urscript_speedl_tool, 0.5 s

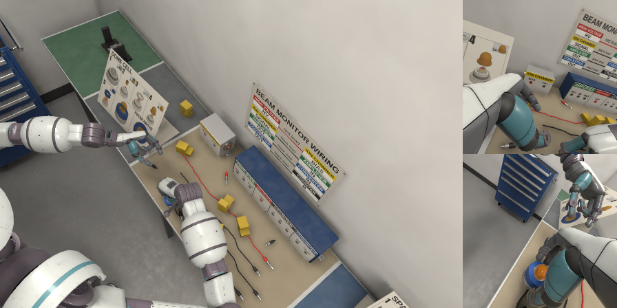R -150 1366 557, 1 100 0, -64 1 77, 61, tips 21 17 153, 34 98 154, 9 99 154. L -228 1264 702, 63 63 -46, -59 0 -81, 29, tips 21 -24 153, 22 -92 155, 9 -54 92. Camera 2293, 7 86 50, 100 -8 0

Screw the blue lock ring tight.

speedl(in_tool([0.001, 0.002, 0.000, -0.01, 0.00, -1.79]), a=5) # right
rq_move(124) # right
set_thumb([0.000, 0.000, 0.000]) # right
set_index([0.000, 0.000, 0.000]) # right
set_middle([0.000, 0.000, 0.000]) # right
speedl(in_tool([0.000, 0.000, 0.000, 0.00, 0.00, 0.00]), a=5) # left
rq_move(191) # left
set_thumb([0.000, 0.000, 0.000]) # left
set_index([0.000, 0.000, 0.000]) # left
set_middle([0.000, 0.000, 0.000]) # left
